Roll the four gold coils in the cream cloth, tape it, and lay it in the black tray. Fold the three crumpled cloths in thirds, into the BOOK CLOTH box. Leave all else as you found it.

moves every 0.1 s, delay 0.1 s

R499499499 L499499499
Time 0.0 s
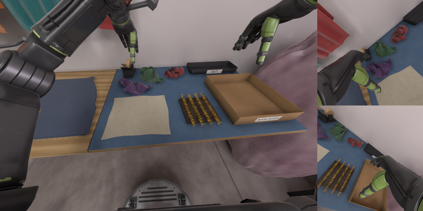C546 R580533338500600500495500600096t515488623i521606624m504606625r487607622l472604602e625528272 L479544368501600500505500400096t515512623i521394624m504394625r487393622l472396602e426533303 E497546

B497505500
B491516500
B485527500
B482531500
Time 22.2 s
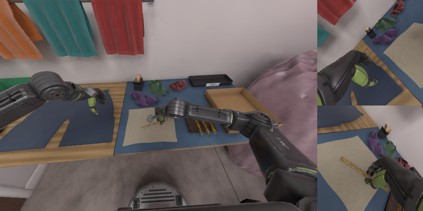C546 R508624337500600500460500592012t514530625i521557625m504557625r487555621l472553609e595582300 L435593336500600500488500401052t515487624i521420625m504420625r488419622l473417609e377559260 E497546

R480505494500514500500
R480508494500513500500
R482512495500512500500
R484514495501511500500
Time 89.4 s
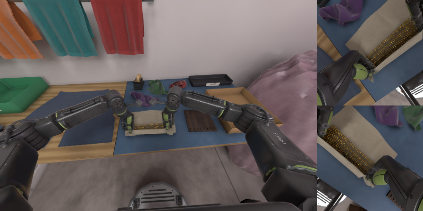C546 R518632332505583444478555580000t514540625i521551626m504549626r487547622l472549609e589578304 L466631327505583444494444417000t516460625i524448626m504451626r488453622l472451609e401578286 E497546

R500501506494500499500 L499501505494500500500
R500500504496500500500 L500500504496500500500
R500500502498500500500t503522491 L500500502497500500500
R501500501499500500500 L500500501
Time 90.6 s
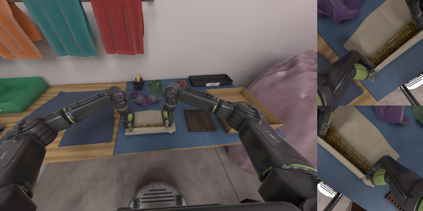C546 R518632335506576435479564574000t514540625i521551626m504549626r487547622l472549609e584578306 L466632330506576435493435424000t516460625i524448626m504451626r488453622l472451609e405577290 E497546

R499500504498500500500 L499499505498499500500
R500499505498500500500 L499499505498500500500
R500500505497500500500 L500499505498500500500
R500500505497500499500 L500499505498500500500
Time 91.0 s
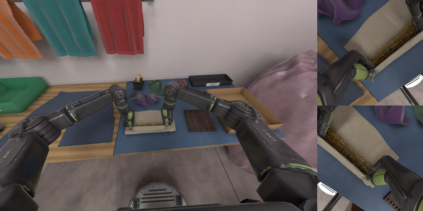C546 R518632338507574433479567571000t514540625i521551626m504549626r487547622l472549609e581578307 L465632333507573432493433426000t516460625i524448626m504451626r488453622l472451609e407577291 E497546

R499500504498500499500 L500500505498500500500
R499501504498499500500 L500500505498500500500
R500501504497499500500 L500499505498500500500
R500501504 L500499505498500499500t501480492i496512495m501505497
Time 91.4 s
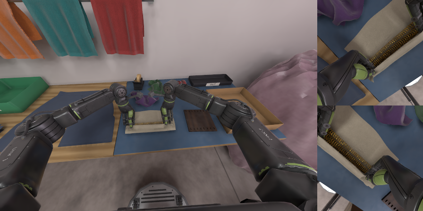C546 R517632340507571430479570569000t514540625i521551626m504548626r487547622l472549609e578577308 L465632335507571430493430429000t516460625i524448626m504451626r488453622l472451609e410577293 E497546

R499501503498500500500 L501499503498500499500t500486495i496509497m501503498
L501500501t500488496i497508497
R500501500 L500500501
hold
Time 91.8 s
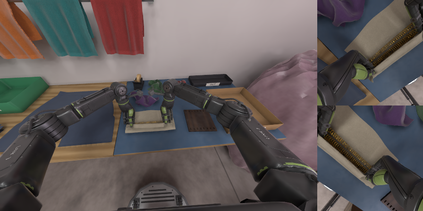C546 R517632342508569428479571567000t514540625i521551626m504548626r487547622l472549609e575577309 L466632337508569428493429430000t516460625i521447626m504451625r488453622l472451609e412577295 E497546

Lt500486495i499510496
Lt500484494i499512496m500504498
Lt501482493i498513495
Lt501480493i498514495m500505498
Lt501480492
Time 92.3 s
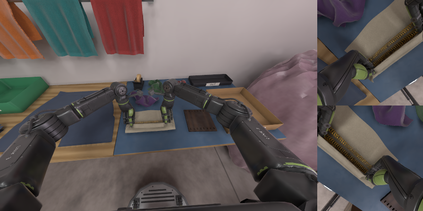C546 R517632342508570429479571567000t514540625i521551626m504548626r487547622l472549609e575577309 L465632337508570429493429430000t516460625i522447626m504451625r488453622l472451609e412577295 E497546

hold
Lt501479492m501505497
hold
R500499498t503520492i499488495m500497497r500502500l500502500 L500497499t501482493i498512496m501503498r500498500l500499500
R500496499t502508496i500498498m500506500r500507500l499506500 L500494500t500493496i499502498m500495500r500493500l499495500
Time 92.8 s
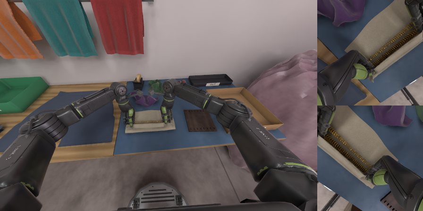C546 R517632342508570429479571567000t514540625i521551626m504548626r487547622l472549609e575577309 L465632337508569428493429430000t516460625i522447626m504451625r488453622l472451609e412577295 E497546

R500494500t501494499i500510501m500510500r500514500l499517501 L501493501t499506499i499496498m500487500r499481502l499485500
R500494500t500489499i500513500m500512500r500515500l500513500 L501493501t499511499i499491499m500488500r500487500l500483500
R500495500501500500500t500486500i500516500m500510500 L500494501501500500500t500512500i499486499m500491500l502492500
R500496501503500501500t500492500i500507499m500512500r500506500l501505499 L500496501503500500500t500508500m500490500r500496499l501495500
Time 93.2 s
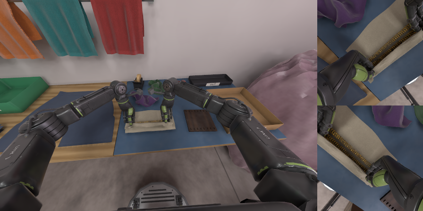C547 R517631342508569428479571567005t515536624i521558626m504556625r487559622l471562610e575576309 L465630337508569428493429430006t515464624i521445625m504442625r487439623l471438610e412576295 E497546

R501498501504501501500t500497501m500512501 L501498501504500500500t500502500i500495500m500492500
R501499500504501501500t500500501m500510501 L501498500504500500500m500493500
R500500499503500501500i500499500m500508501 L501499499503500500500m500494501
Rt500501500m500506502 L501500499502500500500i500501500
